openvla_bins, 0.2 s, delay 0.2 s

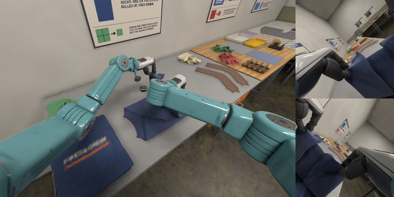R 141 -33 579, 31 40 86, 58 -80 16, 3, tips 16 34 125, 21 51 126, 5 52 127. L 30 -141 696, 37 39 84, -63 77 -9, 1, tips 15 -34 125, 22 -50 126, 5 -50 126. Base. Head 14 43. Camera 1396, 0 -73 -68

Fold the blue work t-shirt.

143 112 128 137 130 120 0 128 128 128 128 128 128 128 128 128 143 112 127 137 131 117 0 128 128 128 128 128 128 128 128 128 128 128 128 128 128
